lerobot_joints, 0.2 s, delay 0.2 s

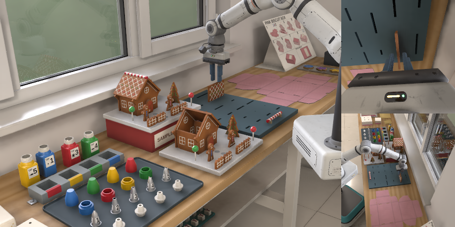R joints -38 49 71 0 61 -98, 588 405 111, 0 0 -100, 70 72 0, 24. Torso joints 459. Base. Camera -1150 702 639, 93 -5 -36, -7 -100 -4
{"j1.pos": -37.5, "j2.pos": 48.8, "j3.pos": 70.8, "j4.pos": -0.2, "j5.pos": 60.6, "j6.pos": -98.1, "grip.pos": 22, "t1.pos": 459.0, "forward.pos": 0.0, "left.pos": 0.0, "turn_left.pos": 0.0}

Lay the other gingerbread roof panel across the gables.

{"j1.pos": -37.7, "j2.pos": 49.9, "j3.pos": 71.5, "j4.pos": -0.2, "j5.pos": 58.8, "j6.pos": -97.9, "grip.pos": 22, "t1.pos": 459.0, "forward.pos": -0.2, "left.pos": 0.0, "turn_left.pos": 0.0}
